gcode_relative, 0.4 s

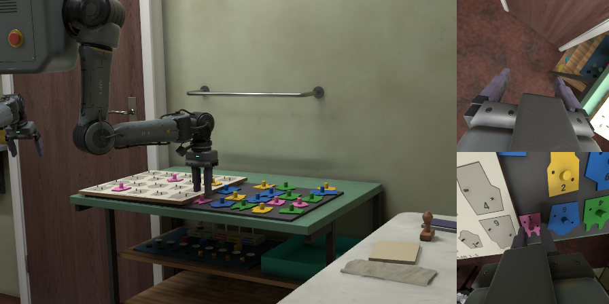R 307 -418 56, 0 0 -100, -21 -98 0, 30. L 438 330 130, 41 9 -91, 21 -98 0, 94. Base. Camera -1615 -1204 503, 93 34 -16, 34 -94 -3

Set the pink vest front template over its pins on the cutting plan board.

T1 G91 G1 X-0.4 Y-0.9 Z-1.3
